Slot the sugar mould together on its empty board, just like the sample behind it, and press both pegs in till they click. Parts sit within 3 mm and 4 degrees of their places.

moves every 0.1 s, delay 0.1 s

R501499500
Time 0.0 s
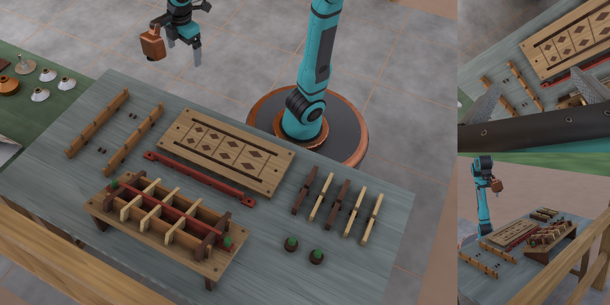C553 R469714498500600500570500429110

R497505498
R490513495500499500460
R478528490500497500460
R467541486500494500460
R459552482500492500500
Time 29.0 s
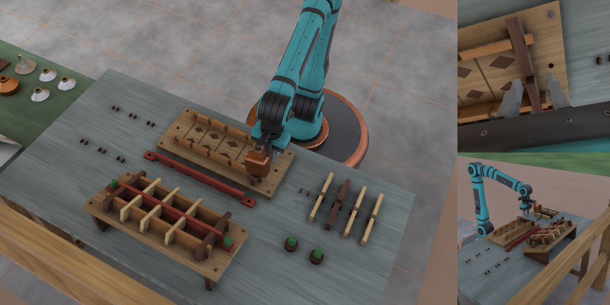C553 R537771445500600500587500452037

R562487478
R565495471
R561499462
R556501454500499499500
R548507451
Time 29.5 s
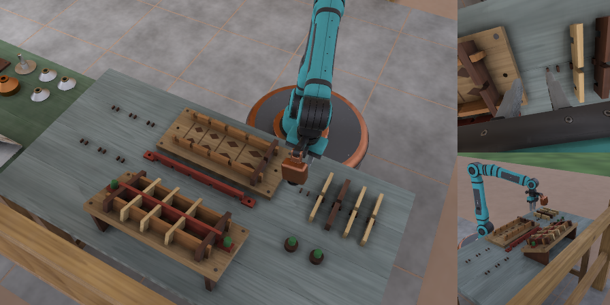C553 R564768431499600500588501452037

R541516453
R530522465
R518525480
R507518492
R502510499
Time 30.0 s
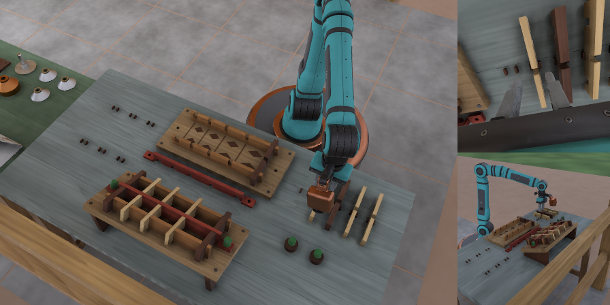C553 R576776417500600501588501452037

hold
hold
hold
R500512501
R500525501
R500532501
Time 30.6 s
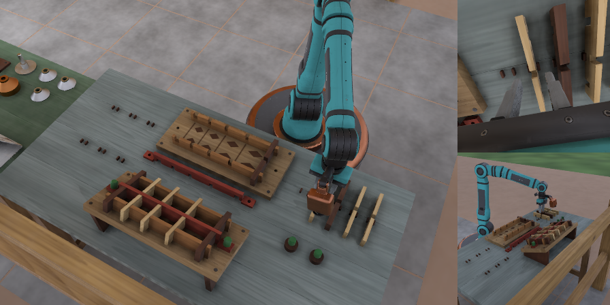C553 R576778417500600500588500452037

R500529501
R500519501499500500500
R500511501
hold
hold
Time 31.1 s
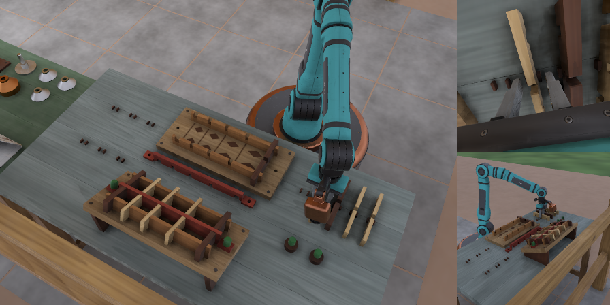C553 R576790417500600500588500452037

hold
R500498501500500500463
hold
hold
hold
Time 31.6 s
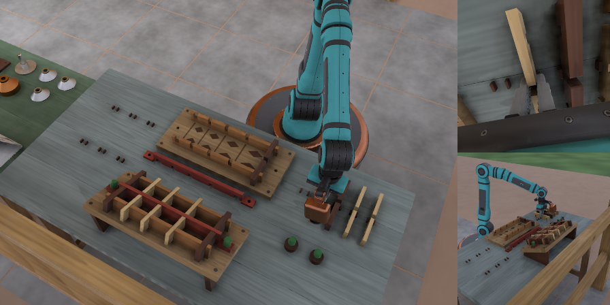C553 R576790417500600500588500452011

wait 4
R500488501
R498476503
R489461508
R477455516
R461460526
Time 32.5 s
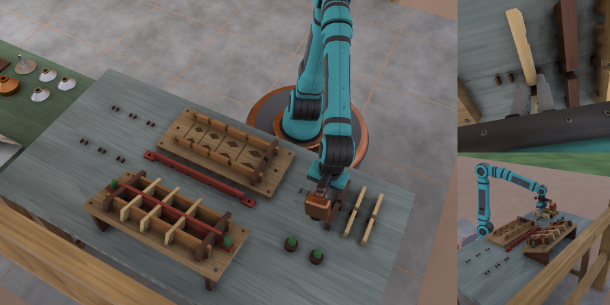C553 R574781418500600500588500452010

R448470535
R439481540
R436487542500501501500
R435491542
R435493543
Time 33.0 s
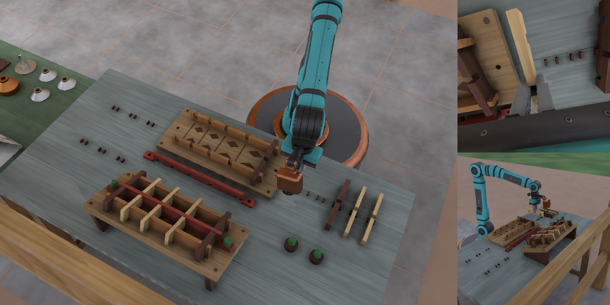C553 R550770433501600499588499452010

R435494543
R435496543
R437498541501500501500
R442501537
R455505529
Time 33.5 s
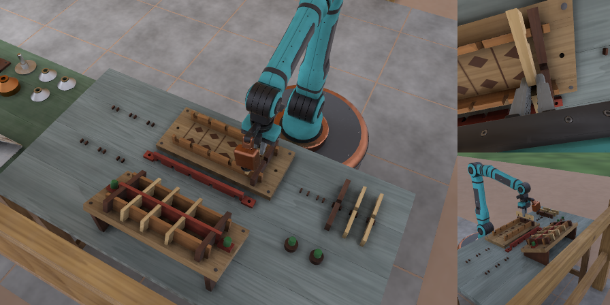C553 R522769451501600499587499452010

R470509520
R485508511
hold
hold
hold
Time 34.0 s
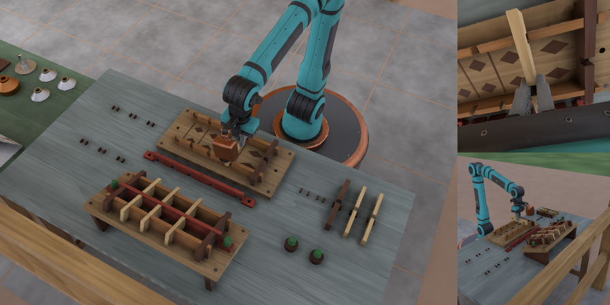C553 R511772458500600500587500452010

hold
R500501501
R500504501
R500506501
R501506501
R501506501
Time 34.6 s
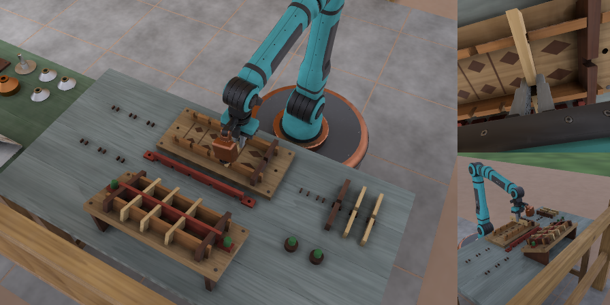C553 R511774458500600500587500452010

R501505501
R500505500
R500505500
R500506501
R501506501
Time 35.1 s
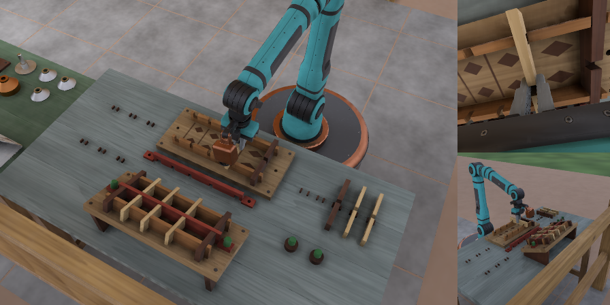C553 R511777458500600500587500452010

R501506501
R501506501
R500506501
R500506501
R500506501
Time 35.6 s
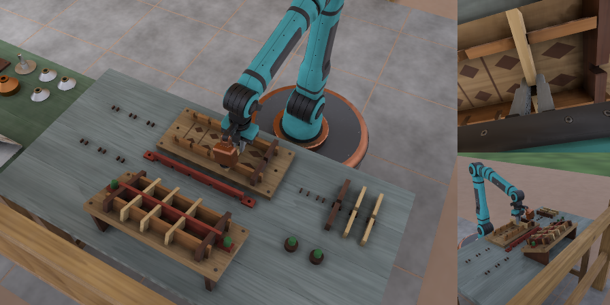C553 R511780458500600500588500452010

R500506501
R500506501
R501506501
R501506501
R500505501
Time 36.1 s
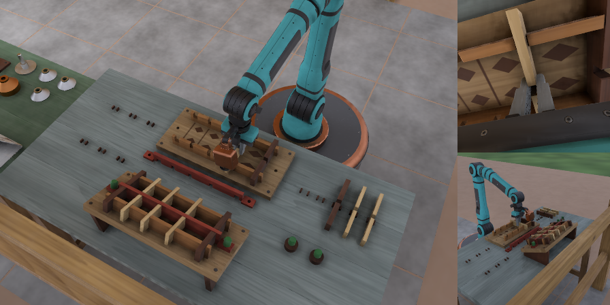C553 R511783458500600500588500452010

hold
hold
hold
R500499501500500500522
hold
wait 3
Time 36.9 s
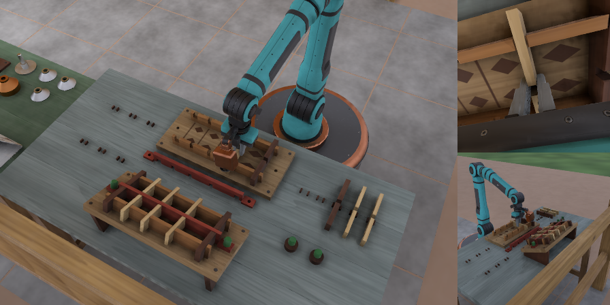C553 R511784458500600500588500452033

hold
R501494500
R501483500
R507470499500500500504
R519457497
